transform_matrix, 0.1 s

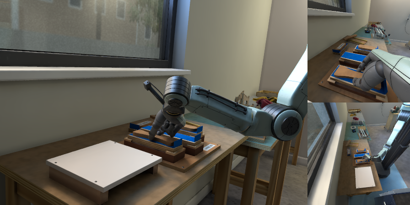R 593 207 29, 54 -4 -84, -8 -100 -1, 11, tips 21 36 148, 21 78 150, 8 54 76, -14 51 68. Base. Camera 162 986 304, 49 -85 -18, -86 -51 8
matrix: 0.840 -0.080 0.536 0.593 -0.071 -0.997 -0.037 0.207 0.538 -0.007 -0.843 0.029; gripper: 0.011; thumb: 0.021 0.036 0.148; index: 0.021 0.078 0.150; middle: 0.008 0.054 0.076; ring: -0.014 0.051 0.068
base: 0.000 0.000 0.000

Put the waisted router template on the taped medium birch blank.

matrix: 0.841 -0.080 0.536 0.594 -0.071 -0.997 -0.038 0.207 0.537 -0.007 -0.844 0.028; gripper: 0.014; thumb: 0.020 0.034 0.148; index: 0.021 0.080 0.150; middle: 0.008 0.053 0.076; ring: -0.013 0.051 0.068
